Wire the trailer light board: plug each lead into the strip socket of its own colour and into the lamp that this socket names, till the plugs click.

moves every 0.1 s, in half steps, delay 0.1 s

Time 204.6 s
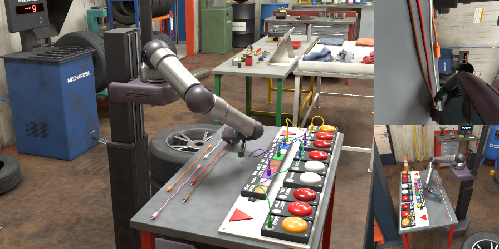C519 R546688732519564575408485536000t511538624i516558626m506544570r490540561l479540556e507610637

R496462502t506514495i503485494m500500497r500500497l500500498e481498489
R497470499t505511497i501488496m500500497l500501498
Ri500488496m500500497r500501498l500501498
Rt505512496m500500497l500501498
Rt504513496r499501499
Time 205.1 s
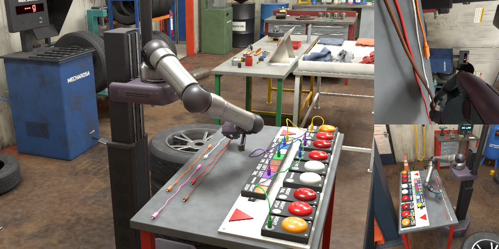C519 R546682732519564574408486536000t512536624i516558626m507544565r491540558l479541552e505609635

hold
Rm500501498r499501499l500501499
R499498498
R502490495495496496500
R504480487489490492500t502513496r500502499
R509474478482480487500
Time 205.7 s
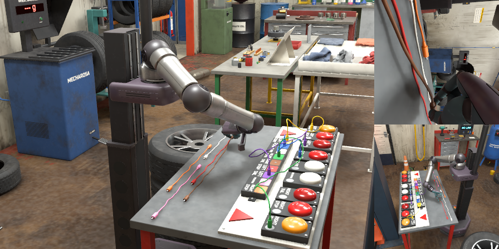C519 R546682732519564574407487536001t513536624i516558626m507545562r490542556l478542551e505607635

R510470468475472481500
R513470460469468480500
R517470453469468478500
R517470446469466478500
R519470441469466478500
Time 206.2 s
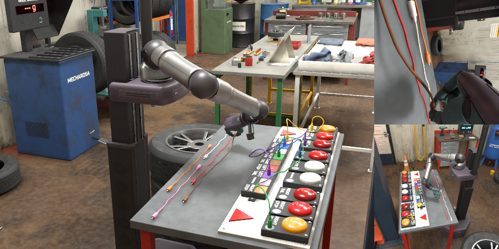C519 R548676724515575565402504518000t512536624i516558626m507545562r490543556l478542551e513591636

R520472434467466479500
R521472431467468479500
R523472426467468479500
R524474423469466478500
R524474420469466478500
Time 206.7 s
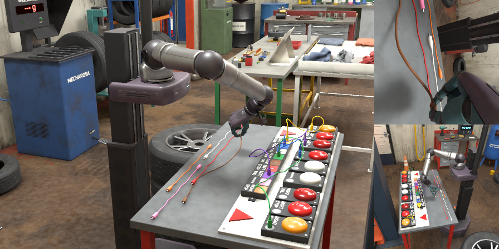C519 R553671710514586550402520493000t512536624i516558626m507545562r490543556l478542551e516575638

R524474420469466478500t501513496
R527474421467468479500
R527476421467468479500
R526478424467468479500
R524478425469466478500
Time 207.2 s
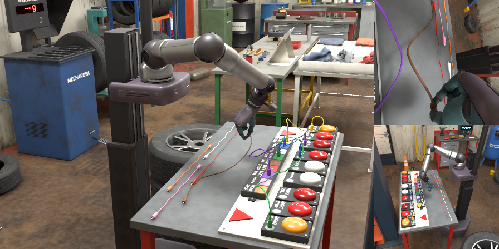C519 R559667694517592534411529465000t510536624i516558626m507545562r490543556l478542551e517562641

R524478427469466478500
R525478431469466478500
R524478436467468479500
R522480442467468479500
R522482446467466479500
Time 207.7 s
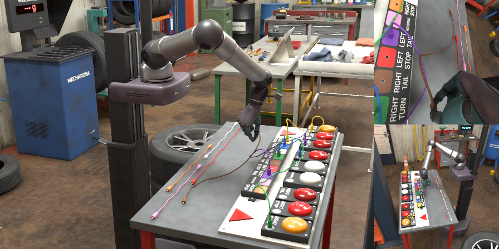C519 R564663679525595518427531439000t510536624i516558626m507545562r490543556l478542551e516552644

R520484452469466478500
R519488454469466478500
R518492460469468478500e505480513
R518496464469468478500e509488513
R516502469469466478500e514496513
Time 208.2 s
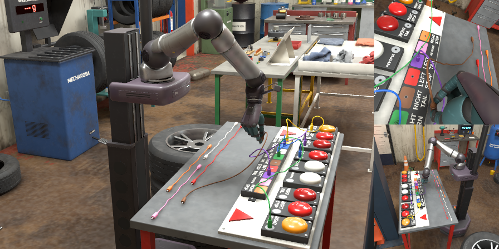C519 R569661669537593505448525418000t510536624i516558626m507545562r490543556l478542551e516546647

R513508473468466476500e518504513
R511514477468466476500t504514495i502487495
R510522479469468478500t504513496i502488496
R510528484469468478500
R510538488469468478500t503514495i502487495
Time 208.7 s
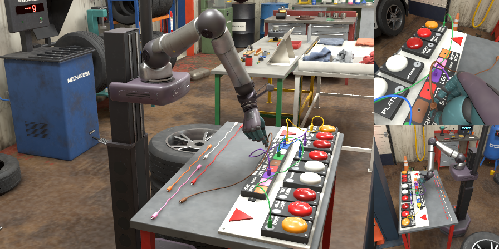C519 R572663663551586495471511405000t511536624i516558626m507545562r490543556l478542551e520549649

R507542492471470479500t503513496i502488496
R505542497478478484500t503514495i502487495
R502534499
R500522500t504513496i502488496
hold
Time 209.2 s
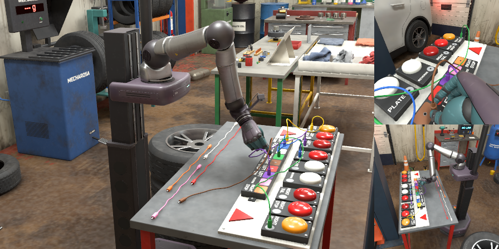C519 R574671661561579491488498401000t511536624i516558625m507545562r490543556l478542551e527559651

hold
Rt503513496
hold
hold
R506500499503500501500
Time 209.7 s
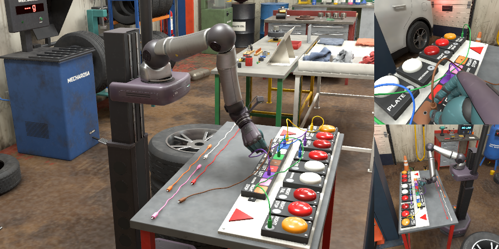C519 R575671661561579491488498401000t511536624i516558626m507545562r490543556l478542551e527559651

R514504497504500500500
R522506495506500499500
R525508496506500499500
R523508497506500499500
R519510497
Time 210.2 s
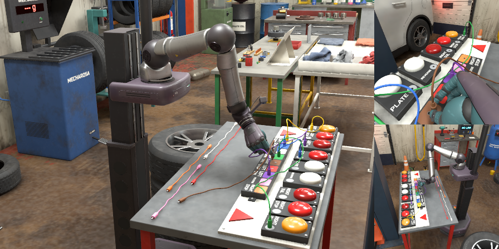C519 R578673661561579493488501401000t511536624i516558626m507545562r490543556l478542551e527560650

R510508497
R504508498
hold
hold
hold
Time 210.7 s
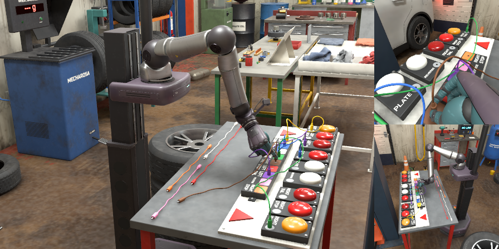C519 R580674660561579495488503401000t511536624i516558626m507545562r490543556l478542551e527561650

hold
hold
R498498501501500502500
hold
R498504501
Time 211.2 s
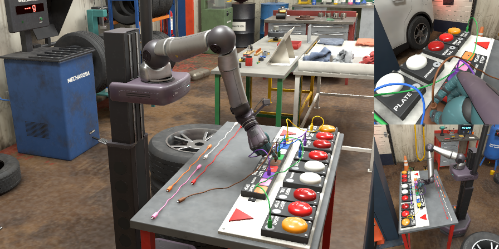C519 R580674660561579495488503401000t511536624i516558626m507545562r490543556l478542551e527561650

R497512499
R498518501495500503500
R498516501490500503500t505512497
R497512504t505513496i502486495
R496510502494500501500t504516495i502484494
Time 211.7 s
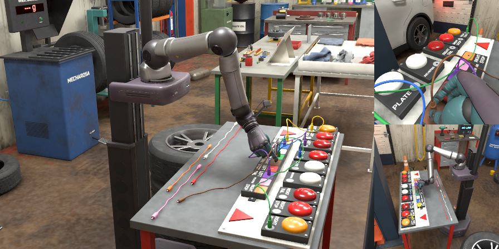C519 R580676660560580492488499401000t514536624i516558626m507545562r490543556l478542551e529563652

Rt503519493i503481492
Rt503521492i504479491
Rt503524491i504477490
Rt504526489i505475488
R498504501t503523491i503478490m500500501r500500501l500500501
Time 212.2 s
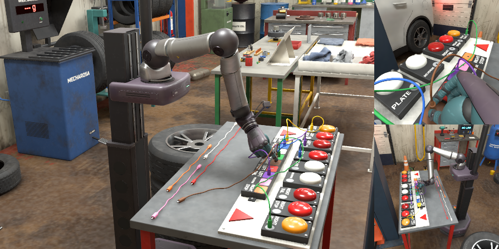C519 R580677661560579491488498401000t514536624i518557626m507545562r490543556l478542551e530564652

R497502499502500499500t502511495i501489495m500499505r500499502l500500503
R496500497504500498500t501497499i499503499m500499508r500499505l501498506
R496496497505500497500t501492500i497508500m499501508r500498505l501498505e486500485
R495488498t501491501i497509501m500500506e487492488
R495472498m500499504r500500502l500500502e485478492
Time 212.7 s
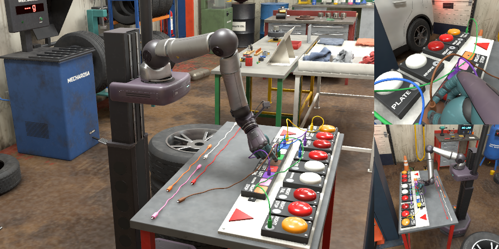C519 R580677660561579493488500401010t515530624i516564625m506544572r490541562l479540556e528564651

R496468500t500497500i499502500m500499503r500500502l500500502
R498476501t499500500r500500502
Rt500501500i500499500r500500502
Rr500500502l501500501
R497498499
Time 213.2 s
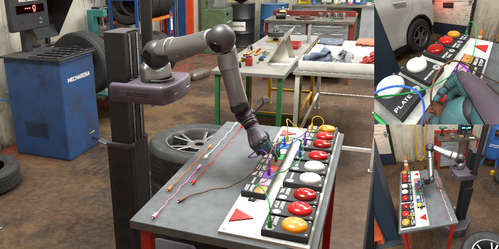C519 R580673660561579493488500401012t515528624i515566626m506543575r490541565l479540559e527560651

Rr500499501l500499501
Rt500505500i501494500r500499501
R500500500
Rt500505500i501493500
R503500501t500505500i500493500l501500500
Rt500504500i500494500
Rt500505500i501493499
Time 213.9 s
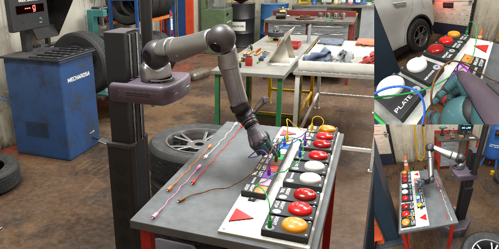C519 R580673660561579493488500401001t515534625i516557626m506543575r490540566l479539560e527560651

R498498501t500501500i501496499
Rt500505498i501492497m500500499r500500499l500500499
Rt501508497i502490497m500500497r500500497l500500497
R496500500i501492497l501500497
R493502499i501493498m500500497r500500497
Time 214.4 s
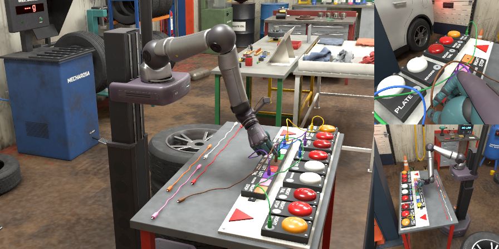C519 R580673660561579493488500401000t515536624i517554626m506544573r490540564l479539558e527560651

R492506502497500499500m500500497r500500497l501501497
R494508501496500500500m500500497
R496512505t500509498i501491497m500500497r500500497l500500498
R497514504496500502500t500510497i501490496m500500497r500501497l500500498
R497518504496500502500t500512497i502488496m500500497
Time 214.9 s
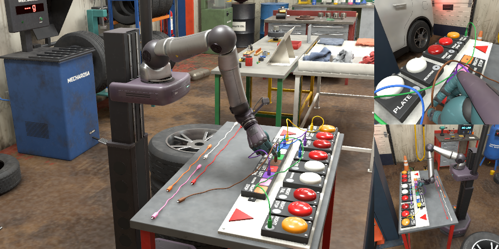C519 R580673660561578491488498401000t516536624i516554626m506544568r490540560l479540554e528562651

R499518503495500503500t500513495i502487495m500500497r500501498l500501498
R499518503t500515495i502486495m500500497
R497520504496498502500i503485494m500501498r499501498
R497520504t500514495i503484494m500501498l500501499
Rr500501499
